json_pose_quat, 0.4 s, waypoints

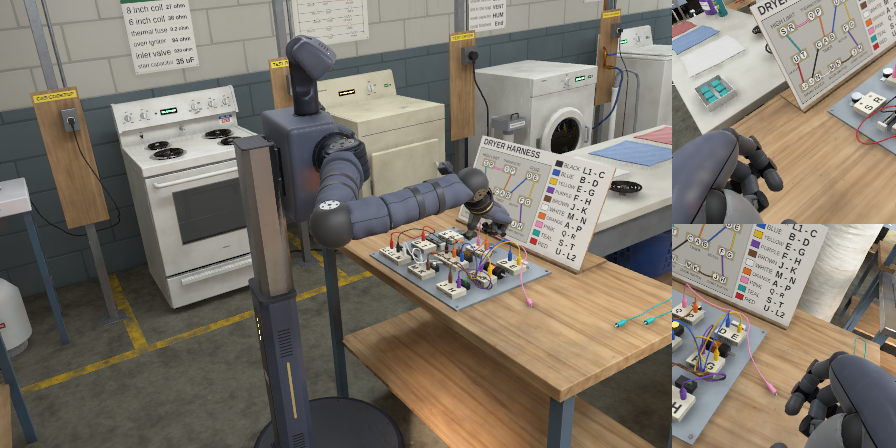R 319 -431 273, -6 34 -94, 98 18 0, 13, tips 17 27 107, 17 67 108, 7 43 74, -10 40 66, -21 40 59. L 323 432 271, -6 -34 -94, -98 18 0, 14, tips 17 -27 106, 17 -67 108, 7 -44 74, -10 -40 67, -21 -39 59. Base. Camera -417 -1529 865, 30 88 -38, 93 -35 -8
{"right": {"position": [0.319, -0.431, 0.273], "rotation": [0.134, -0.632, -0.755, -0.113], "gripper": 0.013, "thumb": [0.017, 0.027, 0.107], "index": [0.017, 0.067, 0.108], "middle": [0.007, 0.043, 0.074], "ring": [-0.010, 0.040, 0.066], "little": [-0.021, 0.040, 0.059]}, "left": {"position": [0.323, 0.432, 0.271], "rotation": [0.135, 0.632, -0.755, 0.114], "gripper": 0.014, "thumb": [0.017, -0.027, 0.106], "index": [0.017, -0.067, 0.108], "middle": [0.007, -0.044, 0.074], "ring": [-0.010, -0.040, 0.067], "little": [-0.021, -0.039, 0.059]}, "base": [0.000, 0.000, 0.000]}

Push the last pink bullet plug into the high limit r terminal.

{"right": {"position": [0.318, -0.432, 0.273], "rotation": [0.134, -0.632, -0.755, -0.114], "thumb": [0.017, 0.027, 0.106], "middle": [0.007, 0.044, 0.074]}, "left": {"position": [0.322, 0.432, 0.271], "rotation": [0.134, 0.632, -0.755, 0.114], "little": [-0.021, -0.039, 0.060]}, "base": [-0.029, 0.003, -0.204]}
